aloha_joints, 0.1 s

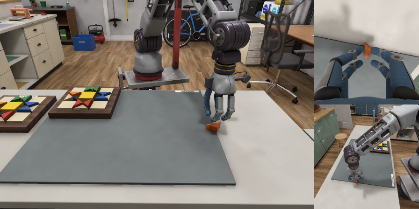R joints -9 35 90 0 55 11, 901 94 72, 0 -1 -100, 100 -4 0, 20, tips 18 -18 147, 18 18 146, -18 18 146, -18 -18 146. Torso joints 345. Camera 1404 -242 443, -83 22 -50, 26 97 0
[-0.158, 0.612, 1.578, -0.006, 0.954, 0.200, 0.16, 0.018, -0.018, 0.147, 0.018, 0.018, 0.146, -0.018, 0.018, 0.146, -0.018, -0.018, 0.146, 0.345]

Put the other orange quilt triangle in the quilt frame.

[-0.158, 0.632, 1.592, -0.006, 0.920, 0.201, 0.16, 0.018, -0.018, 0.147, 0.018, 0.018, 0.146, -0.018, 0.018, 0.146, -0.018, -0.018, 0.146, 0.345]
